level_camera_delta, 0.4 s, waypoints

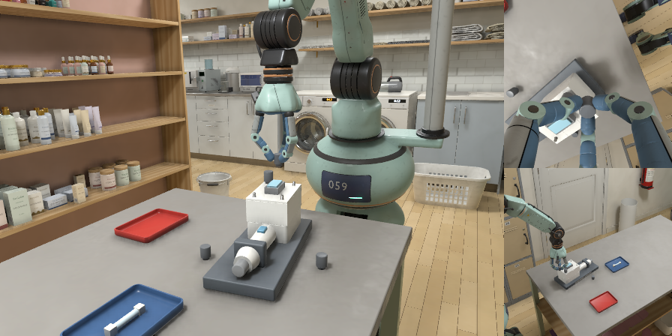R 51 185 793, 0 100 -1, 100 0 -1, 15, tips 0 -16 146, 14 7 145, -13 7 145. Base. Camera 1145, -1 26 97, 100 3 0

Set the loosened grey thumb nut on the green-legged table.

R477544538500601500486t500510495i487493493m511493493 B500500500
